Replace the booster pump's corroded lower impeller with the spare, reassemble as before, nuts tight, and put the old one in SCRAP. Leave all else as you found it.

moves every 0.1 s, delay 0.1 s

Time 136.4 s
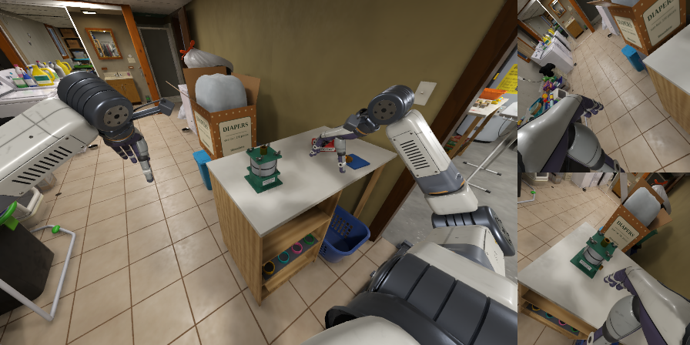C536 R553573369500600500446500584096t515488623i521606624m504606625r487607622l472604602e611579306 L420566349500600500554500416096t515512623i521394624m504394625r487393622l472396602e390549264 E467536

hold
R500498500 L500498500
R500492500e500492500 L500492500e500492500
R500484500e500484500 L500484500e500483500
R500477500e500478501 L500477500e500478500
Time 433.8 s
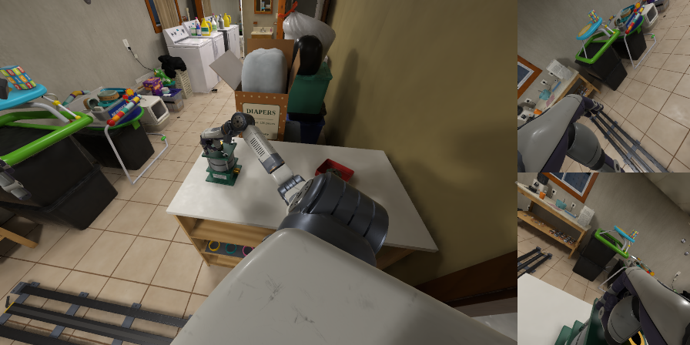C546 R440618398465594499409466524000t521544580i518546623m506544574r490540566l477539559e528614339 L376562307500600500585500447096t515512623i521394624m504394625r487393622l472396602e384545217 E442546

R482500513i500502501
R492500521i499503501
R503500524i499504501
R514500519
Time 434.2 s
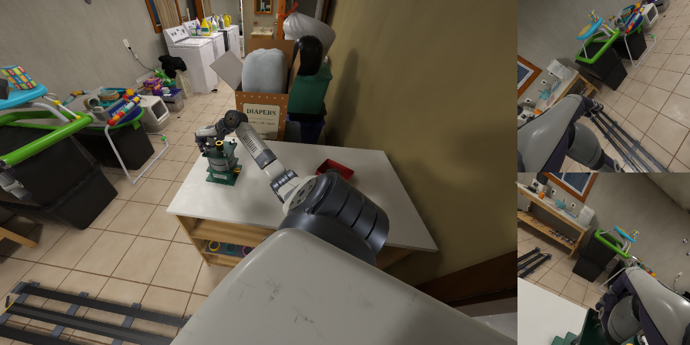C546 R435618403465594498409467523000t521544580i518546624m506544574r490540566l477539559e522611342 L376562307500600500585500447096t515512623i521394624m504394625r487393622l472396602e385545218 E442546

R521500511i499504501
R521501500i499504501
R517500491i499504501
R510500487
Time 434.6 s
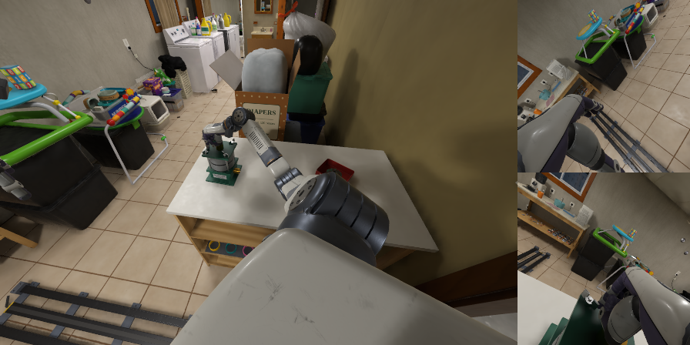C546 R443618406465594499409466524000t521544580i517549625m506544574r490540566l477539559e525609343 L376562307500600500585500447096t515512623i521394624m504394625r487393622l472396602e385545217 E442546

R504500487
R500500489
R498500492i500501500
R498500495
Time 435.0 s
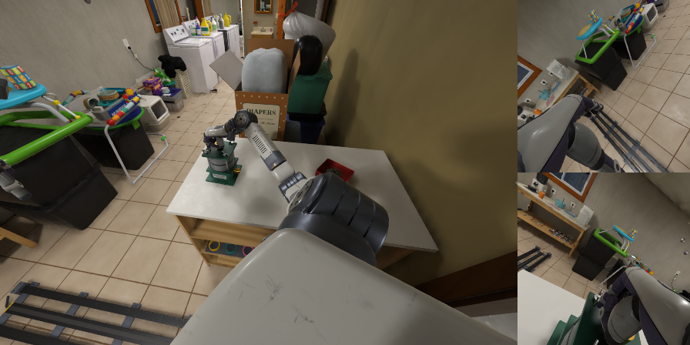C546 R444618402465594499409467524000t521544580i517550625m506544574r490540566l477539559e529612340 L376562307500600500585500447096t515512623i521394624m504394625r487393622l472396602e385545217 E442546

hold
hold
hold
R499500497
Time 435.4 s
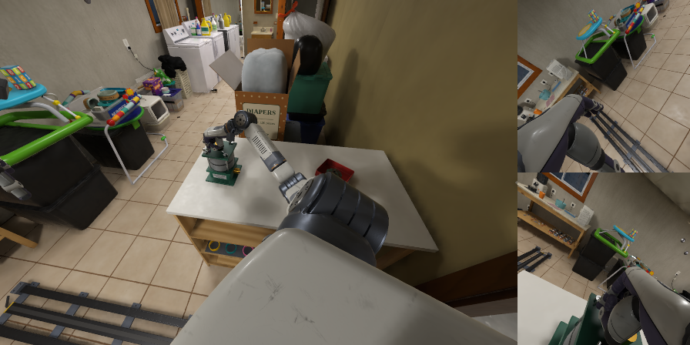C546 R444618401465594499409467524000t521544580i517548624m506544574r490540566l477539559e529612340 L376562307500600500585500447096t515512623i521394624m504394625r487393622l472396602e384545217 E442546

R498500495
R497500494
R496500493i499504501
R495500494
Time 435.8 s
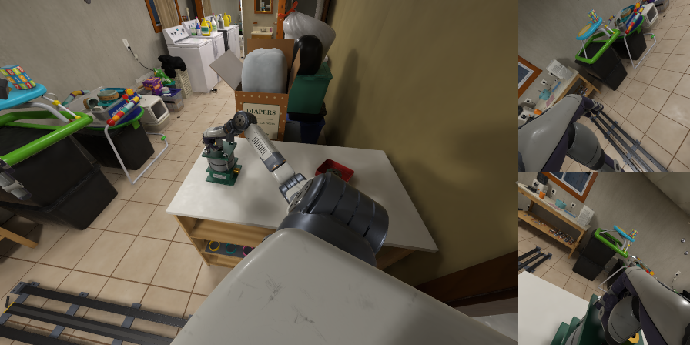C546 R443618400465594499409467524000t521544580i517547624m506544574r490540566l477539559e529613339 L376562307500600500585500447096t515512623i521394624m504394625r487393622l472396602e384545217 E442546

R494500495
R494500496
R494500496i499506502
R493500497
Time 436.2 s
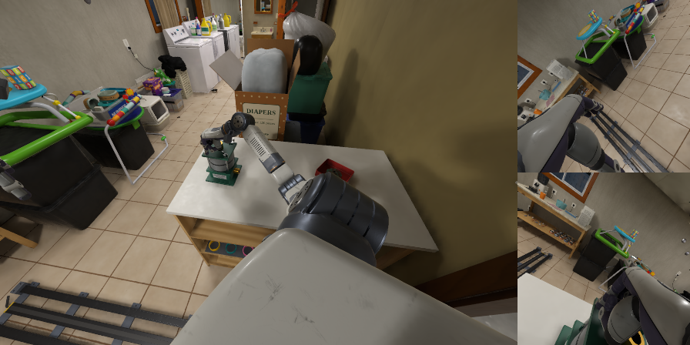C546 R442618398465594499409467524000t521544580i517547624m506544574r490540566l477539559e529613339 L376562307500600500585500447096t515512623i521394624m504394625r487393622l472396602e384545217 E442546

R493500499
R493500500i499504501
R493500500
R493500501i499504501
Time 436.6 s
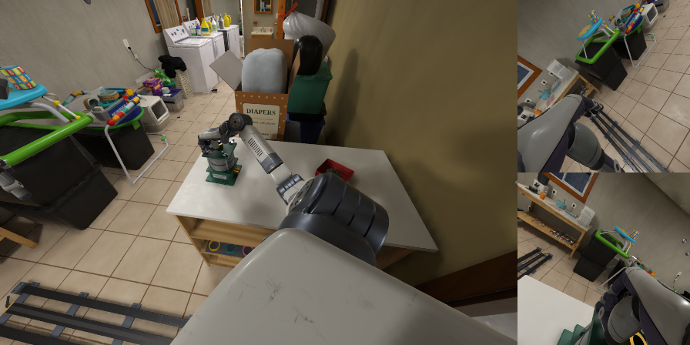C546 R439618397465594499409467523000t521544580i517547624m506544574r490540566l477539559e527613339 L376562307500600500585500447096t515512623i521394624m504394625r487393622l472396602e384545217 E442546

R494500503i499503501
R495501504i499504501
R495501504
R495500504
